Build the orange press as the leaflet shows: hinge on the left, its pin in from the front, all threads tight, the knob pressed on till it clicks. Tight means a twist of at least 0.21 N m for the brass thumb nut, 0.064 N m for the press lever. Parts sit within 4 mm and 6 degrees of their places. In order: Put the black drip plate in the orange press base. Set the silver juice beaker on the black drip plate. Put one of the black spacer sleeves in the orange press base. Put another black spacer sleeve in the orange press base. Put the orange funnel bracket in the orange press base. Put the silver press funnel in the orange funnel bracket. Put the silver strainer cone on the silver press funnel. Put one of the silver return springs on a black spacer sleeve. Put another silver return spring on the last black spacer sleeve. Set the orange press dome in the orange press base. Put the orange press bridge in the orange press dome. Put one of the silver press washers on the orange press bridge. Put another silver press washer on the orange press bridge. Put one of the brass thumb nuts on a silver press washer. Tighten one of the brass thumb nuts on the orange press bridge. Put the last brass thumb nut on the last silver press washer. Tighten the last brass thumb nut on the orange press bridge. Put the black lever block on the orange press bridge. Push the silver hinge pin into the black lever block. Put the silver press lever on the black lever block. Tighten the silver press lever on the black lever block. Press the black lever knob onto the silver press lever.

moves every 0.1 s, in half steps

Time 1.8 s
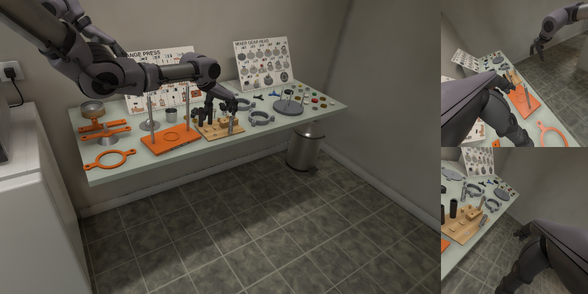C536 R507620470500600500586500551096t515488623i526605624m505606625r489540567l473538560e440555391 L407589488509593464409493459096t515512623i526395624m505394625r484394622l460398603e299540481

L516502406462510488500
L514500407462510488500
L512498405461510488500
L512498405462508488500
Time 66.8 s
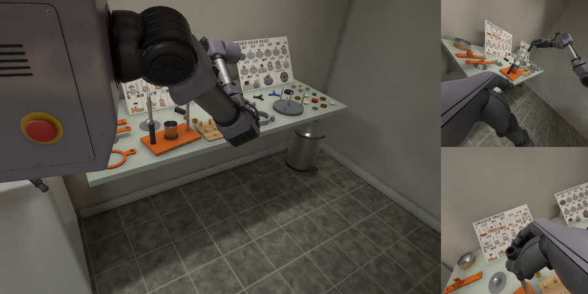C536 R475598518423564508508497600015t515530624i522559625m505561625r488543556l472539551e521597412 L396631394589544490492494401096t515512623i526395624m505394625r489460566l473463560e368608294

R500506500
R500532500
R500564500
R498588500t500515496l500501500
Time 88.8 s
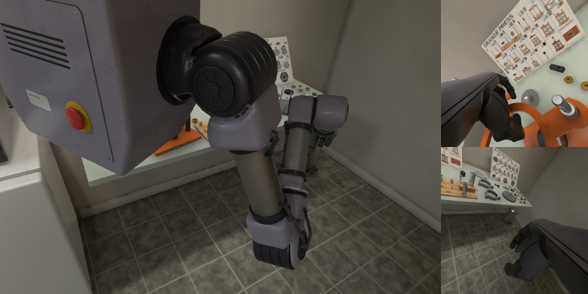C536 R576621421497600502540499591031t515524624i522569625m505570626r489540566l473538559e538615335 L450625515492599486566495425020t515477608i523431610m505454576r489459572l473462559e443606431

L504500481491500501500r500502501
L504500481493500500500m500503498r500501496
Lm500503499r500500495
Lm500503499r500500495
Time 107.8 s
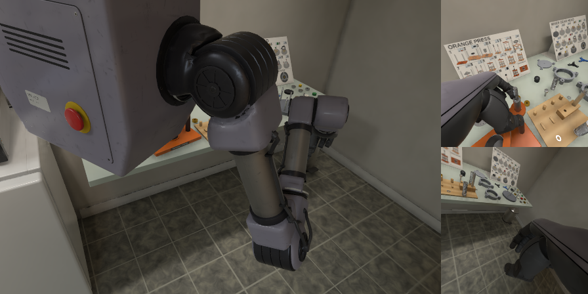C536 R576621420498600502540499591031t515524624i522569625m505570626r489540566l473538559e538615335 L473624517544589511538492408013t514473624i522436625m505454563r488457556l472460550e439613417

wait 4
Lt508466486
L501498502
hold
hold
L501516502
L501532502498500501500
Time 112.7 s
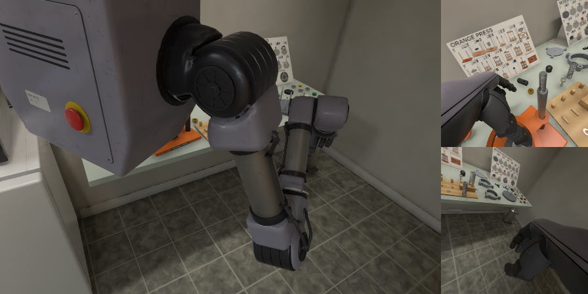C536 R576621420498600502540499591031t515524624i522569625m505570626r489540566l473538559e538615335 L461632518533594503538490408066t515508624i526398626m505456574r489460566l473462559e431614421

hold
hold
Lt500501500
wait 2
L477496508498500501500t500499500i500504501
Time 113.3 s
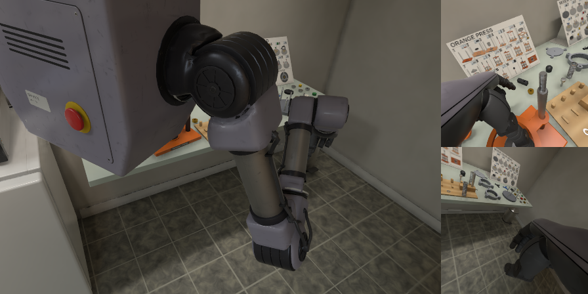C536 R577621420498600502540499591031t515524624i522569625m505570626r489540566l473538559e538615335 L461632518533594503538490408072t515513623i526395625m505456574r489460566l473462559e431614421

L451492516498500504500t499495501i499507501
L431488523496500505500t500492502i499510501
L422490521494500506500t500489501i499510500
L415494521496500508500t500489501i499510497
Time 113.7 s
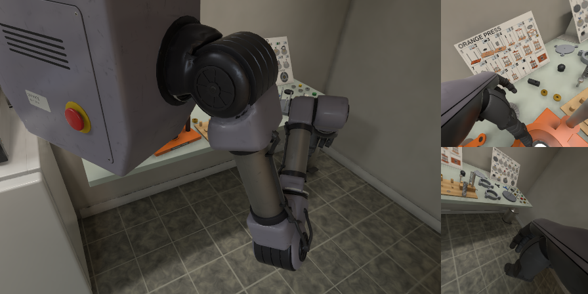C536 R577621420497600502540499591031t515524624i522569625m505570626r489540566l473538559e538615335 L445630522529596501539489408057t515504624i525408626m505456574r489460566l473462559e419614427

L412498520498500508500t500491500i499510492
L414504519498500508500i499510488
L414508519498500508500t500498497i500510487
L414514519501498509500t500495492i499510491
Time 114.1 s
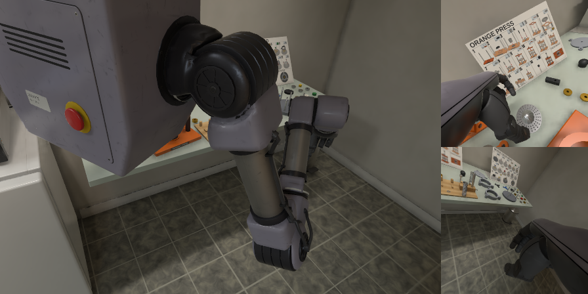C536 R576621420497600502540499591031t515524624i522569625m505570626r489540566l473538559e538615334 L426631526523597499539490409042t515496624i524422612m505456574r489460566l473462559e401612431

L417518517503498508500t500492489i499510496
L421526515503498508500t500490485i499510499
L420530518504498509500t500490490i499511500
L422532516504498509500t500490495i500505500
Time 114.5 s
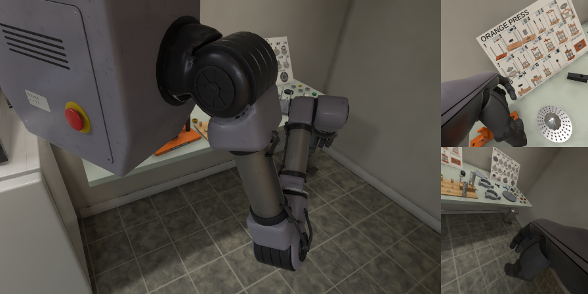C536 R576621420497600502540499591031t515524624i522569625m505570626r489540566l473538559e538615334 L409637530517599502541495409023t516483609i523435610m505456574r489460566l473462559e385608431

L422534516506498508500t500489499i500505500
L421534515507498510500t500490500i500504500
L422534514507498510500t500490499
L425536514506498508500t500498499i500502499
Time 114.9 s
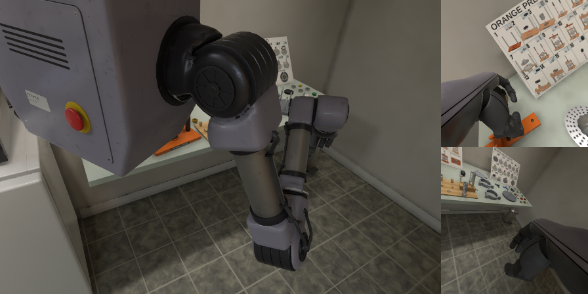C536 R576621420497600502540499591031t515524624i522569625m505570626r489540566l473538559e538615334 L392644533510599506542501409009t516471609i522439610m505456574r489460566l473462559e374604430

L424536515506498508500t500496497i499508496m500500498r500500498l500500499
L421534515507498510500t500503500i500500499m500500501r500501500l500501500
L420534513507498510500t500499500i500499501m500500501r500500501
L420534513504496509500i500497502m500500501r500500501
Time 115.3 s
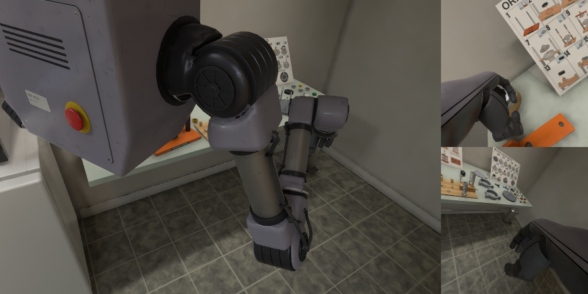C536 R576621420497600502540499591031t515524624i522569625m505570626r489540566l473538559e538615335 L374652536503599509543507410008t516471608i522440609m505457574r489460566l473463559e367601429

L424532513504496509500t501492498i500506498m500500498r500499498l500500499
L431530513506498508500t500499500i500499500m500500499r500499500l500500501
L442526510504498507500t500499501m500500501l500500501
L451520506503498505500m500500501r500500501l500500501
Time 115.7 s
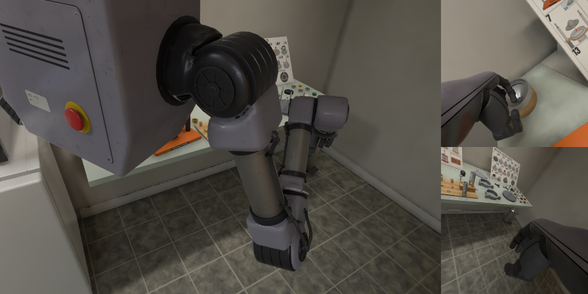C536 R576621420498600502540499591031t515524624i522569625m505570626r489540566l473538559e538615335 L360658539498599512545512411005t516468608i522440609m505457574r489459566l473463560e366599430

L463514506503500505500
L479508502
hold
L500500500
hold
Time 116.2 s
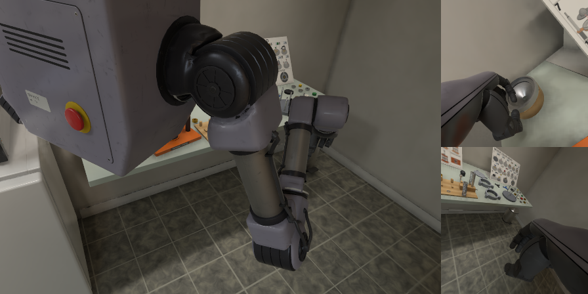C536 R576621420498600502540499591031t515524624i522569625m505570626r489540566l473538559e538615335 L356659539496599513544514411006t516468609i522439609m505456574r489460566l473463560e365599431

L500502500
L501512502
L501522502
L502524503
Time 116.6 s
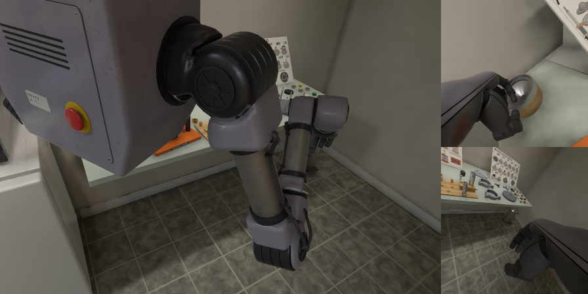C536 R576621420498600502540499591031t515524624i522569625m505570626r489540566l473538559e538615335 L356663540496599513544513411006t516468609i522439609m505456574r489460566l473463560e367600431

L499520503
L499516503
L498512501
L500506500
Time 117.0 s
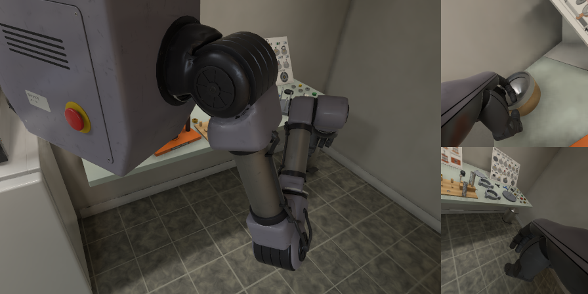C536 R576621420498600502540499591031t515524624i522569625m505570626r489540566l473538559e538615335 L356666540496599513544513411006t516468609i522439609m505456574r489460566l473463560e370601433

hold
hold
hold
Li500500501
L500502500
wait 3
Lt500496500i500503501
Lt500495500i500505501
Lt500495500i500505500
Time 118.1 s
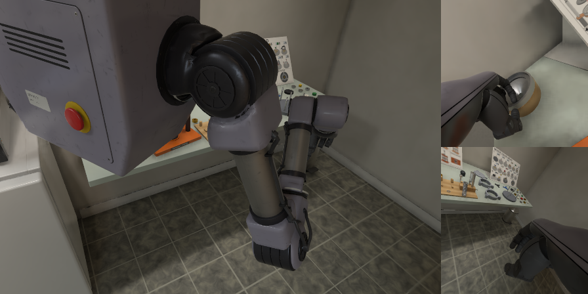C536 R576621420497600502540499591031t515524624i522569625m505570626r489540566l473538559e538615335 L356665540496599513544514411002t516466609i522442610m505456574r489460566l473463560e370601433

Lt500496500i500505500
Lt500497500i500505500
Lt500497499
Lt500499499i500499500
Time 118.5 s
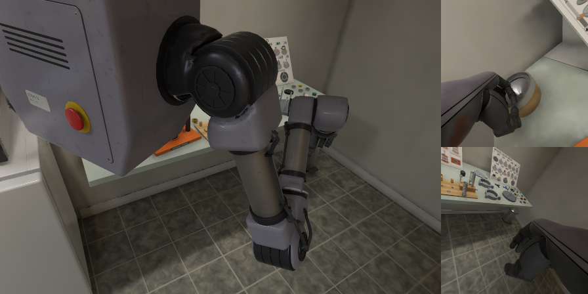C536 R576621420497600502540499591031t515524624i522569625m505570626r489540566l473538559e538615335 L356665541496599513544514411000t516462609i521447609m505456574r489460566l473463560e370601433

Lt501494496i500505497m500500499r500500499l500500499
L501504497t502486492i499512492m500500497r500500497l500500497
Lt503481489i499517488
Lt503482489m500500497r500500497
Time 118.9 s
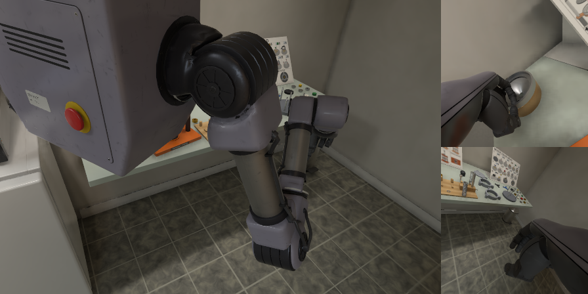C536 R576621420497600502540499591031t515524624i522569625m505570626r489540566l473538559e538615335 L356666540496599513544514411000t515461608i521448608m505456572r489459564l473463557e370601433

Lt504481489i499517489m500500497r500500497l500500498
Lm500500497l500500498
Li499517488m500500497r500500497l500500498
Lm500500497r500499497l500500498
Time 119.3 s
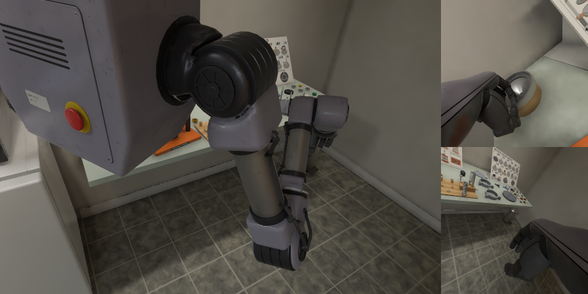C536 R576621420498600502540499591031t515524624i522569625m505570626r489540566l473538559e538615335 L356666540496599513544513411000t515461608i521448609m505456568r489459560l473463555e370601433

L501494497
L501480497m500500497r500499497l500499498
L498466501
L498460504
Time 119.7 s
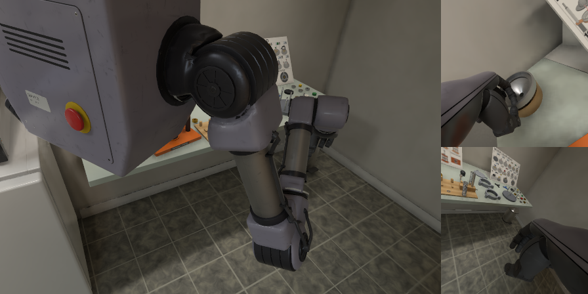C536 R577621420497600502540499591031t515524624i522569625m505570626r489540566l473538559e538615335 L356662540496599513544513411000t515461608i521448609m505456565r488458557l473462553e367600432

L510460501501506502500m500499498r500499499l500499498
L529460497498520504500
L550464493496532505500
L568466490494538506500
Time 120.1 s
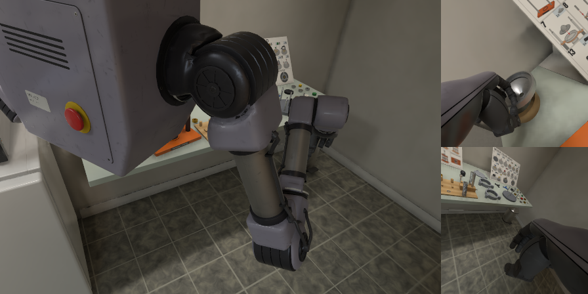C536 R576621420497600502540499591031t515524624i522569625m505570626r489540566l473538559e538615335 L362654539495599512532513406000t515461608i521448609m505455563r488457556l473461551e362597429

L581472484493538504500l500499500
L593474481495540503500
L597474476497542502500
L599472472498542501500
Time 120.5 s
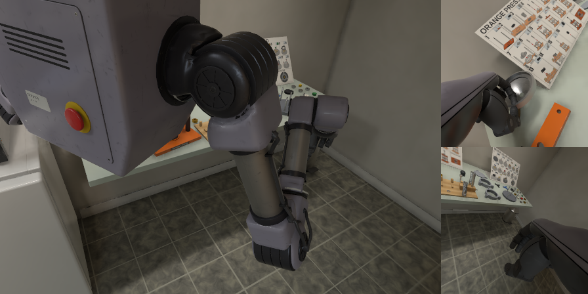C536 R576621420498600502540499591031t515524624i522569625m505570626r489540566l473538559e538615335 L381648535495599510503510401000t515461608i521448609m505455563r488457556l472460551e362598427

L597472468498542501500
L596470464497544499500
L591468463498546497500
L588466462499546496500
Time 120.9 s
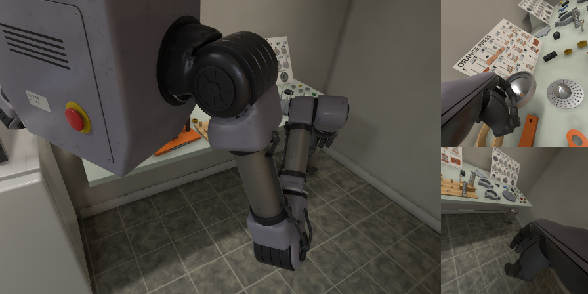C536 R577621420498600502540499591031t515524624i522569625m505570626r489540566l473538559e538615335 L401642528497599510471509405000t515461608i521448609m505455563r488457556l472460551e363600425

L586466459499546496500
L585464457498548494500
L582464457498546494500
L580464458499546491500
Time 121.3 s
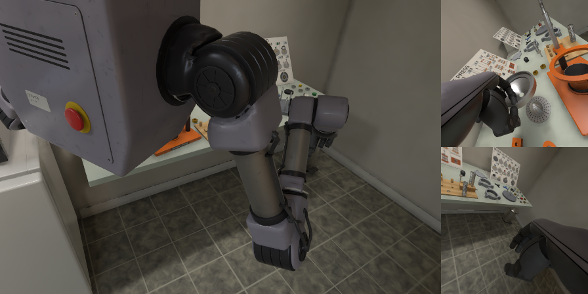C536 R576621420498600502540499591031t515524624i522569625m505570626r489540566l473538559e538615335 L419635518503599510441510420000t515461608i521448609m505455563r488457556l472460551e363600424

L576470456499546491500
L575476454497548492500
L569490456498546494500
L561504459498544494500
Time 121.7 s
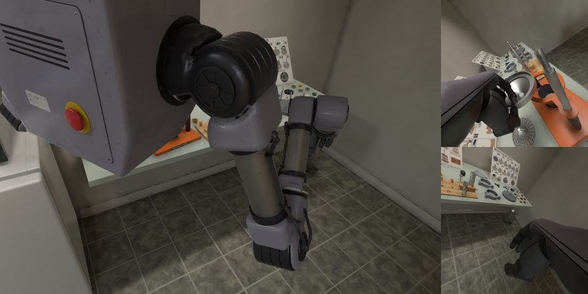C536 R576621420498600502540499591031t515524624i522569625m505570626r489540566l473538559e538615335 L435630509510599507418512444000t515461608i521448609m505455563r488457556l472460551e368603426

L552516463498538497500
L541524472498528497500
L530520480498520497500
L513510491
